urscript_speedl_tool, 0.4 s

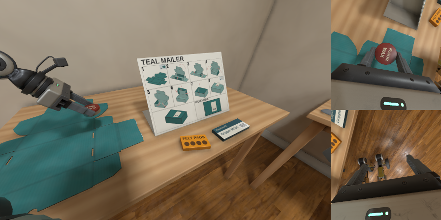R 329 160 83, 3 100 8, 94 0 -34, 110. L -273 221 329, 51 79 34, 56 0 -83, 57. Base. Head 20 35. Camera 1120, 0 57 82, 100 0 0

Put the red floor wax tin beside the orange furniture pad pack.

speedl(in_tool([0.000, 0.000, 0.000, 0.00, 0.00, 0.00]), a=5) # right
rq_move(0) # right
speedl(in_tool([0.108, 0.220, 0.105, -0.59, -0.02, 0.74]), a=5) # left
rq_move(131) # left
set_base([0.000, 0.000, 0.000])
set_head([0.00, 0.00])
